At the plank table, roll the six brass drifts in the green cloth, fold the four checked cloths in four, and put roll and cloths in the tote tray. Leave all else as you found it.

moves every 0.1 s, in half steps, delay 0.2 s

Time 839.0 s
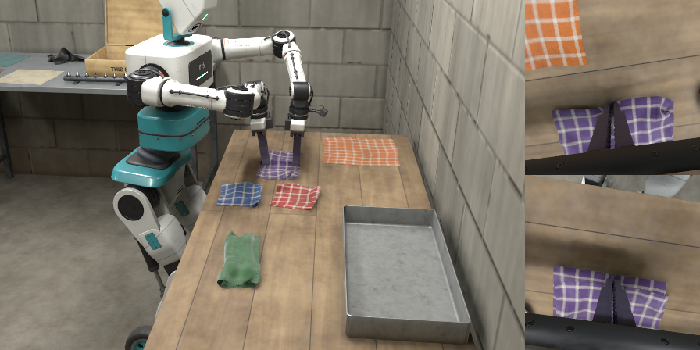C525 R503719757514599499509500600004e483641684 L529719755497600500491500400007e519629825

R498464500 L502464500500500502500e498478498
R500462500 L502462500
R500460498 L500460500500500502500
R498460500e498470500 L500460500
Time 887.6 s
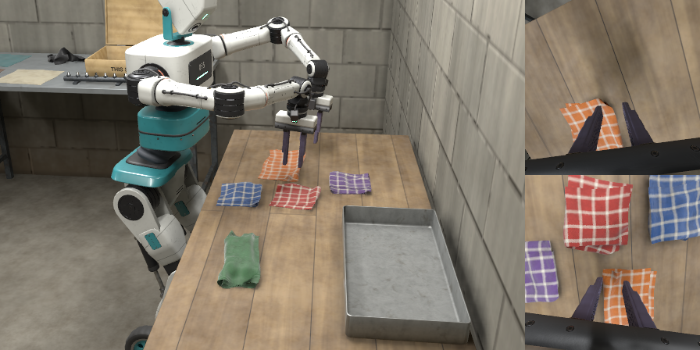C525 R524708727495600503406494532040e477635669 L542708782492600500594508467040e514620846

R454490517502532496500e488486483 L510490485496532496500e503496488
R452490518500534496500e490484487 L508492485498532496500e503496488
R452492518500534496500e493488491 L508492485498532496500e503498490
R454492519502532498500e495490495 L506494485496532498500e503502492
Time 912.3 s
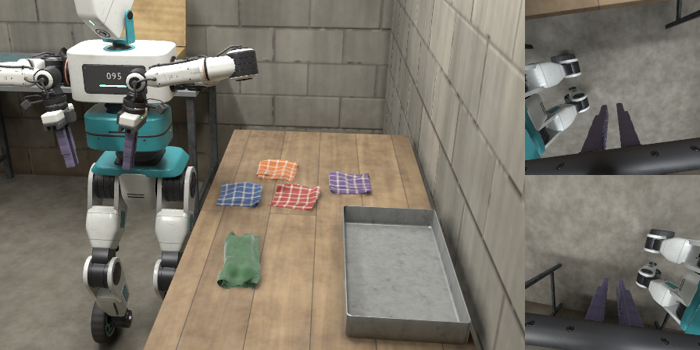C525 R357690679517598491509507599018e272624699 L399690675482598495491493401018e486612682

B560500501
B563500501
B566500501
B568500501
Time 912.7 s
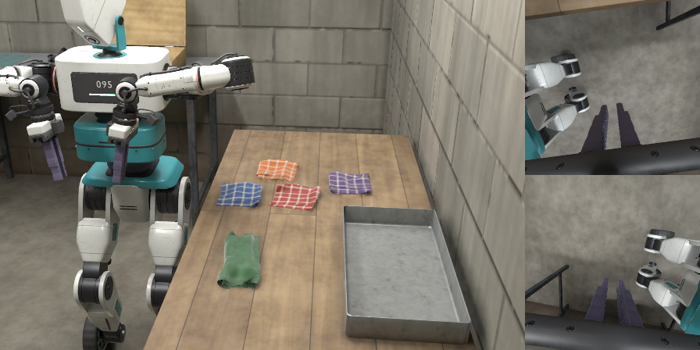C525 R355690654517598491509507599018e270624674 L397690651482598495491493401018e484612657

B570500501
B571500501
B571500501
B570500501
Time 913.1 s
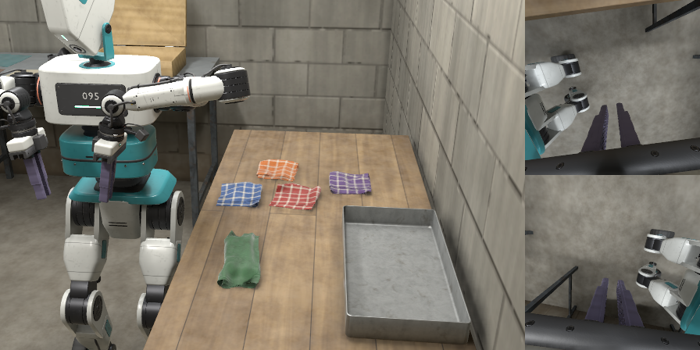C525 R353690628517598492509507599018e267624644 L395690624482598495491493401018e481612628

B569500501
B568500501
B565500501
B562500501
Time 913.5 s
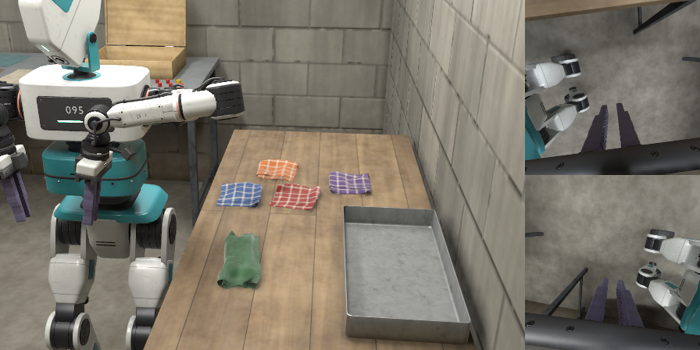C525 R350690593517598492508507599018e265624612 L393690589482598495492493401018e479612597

B558500500
B554500500
B550500501
B545500501
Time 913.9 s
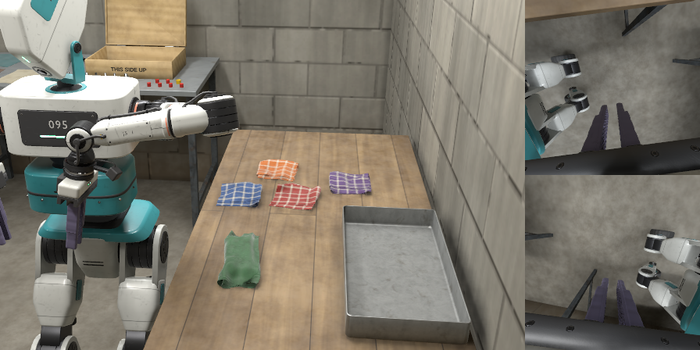C525 R348690565517598492508507599018e263624584 L391690561482598495492493401018e477612569

B539500500
B533500500
B526500501
B520500501
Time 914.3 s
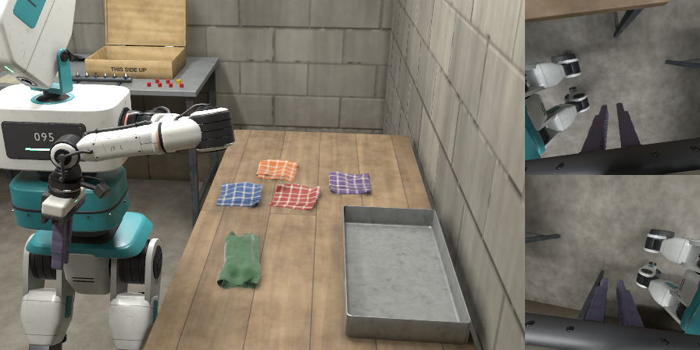C525 R347690544517598492508507599018e262624564 L389690541482598495492494401018e476612549

B513500500
B507500500
B502500502
B501500507
